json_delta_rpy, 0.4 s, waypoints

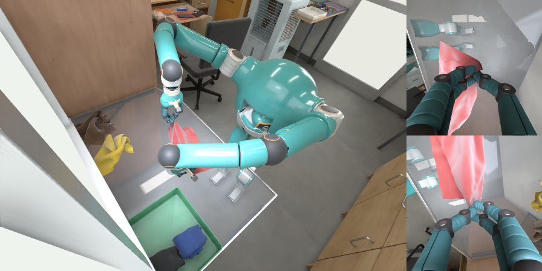R 452 -228 950, 0 0 -100, 96 -29 0, 0, tips 0 -3 145, 12 6 147, -12 -2 145. L 525 -29 863, -43 -3 -90, 90 -7 -43, 0, tips 0 6 146, 12 -5 147, -12 -3 147. Base. Camera 814 228 1574, -50 -38 -78, -71 69 12

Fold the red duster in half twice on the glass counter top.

{"right": {"position": {"x": -12.2, "y": 6.3, "z": -4.0}, "rotation": {"roll": 0.0, "pitch": 0.1, "yaw": -2.3}, "thumb": {"thumb_x": 0.0, "thumb_y": 22.5, "thumb_z": -14.0}, "index": {"index_x": 0.0, "index_y": -19.6, "index_z": -9.7}, "middle": {"middle_x": 0.0, "middle_y": -14.4, "middle_z": -8.6}}, "left": {"position": {"x": 0.0, "y": 0.1, "z": 0.0}, "thumb": {"thumb_x": 0.0, "thumb_y": -24.6, "thumb_z": -14.3}, "index": {"index_x": 0.0, "index_y": 18.7, "index_z": -9.5}, "middle": {"middle_x": 0.0, "middle_y": 20.0, "middle_z": -10.2}}}
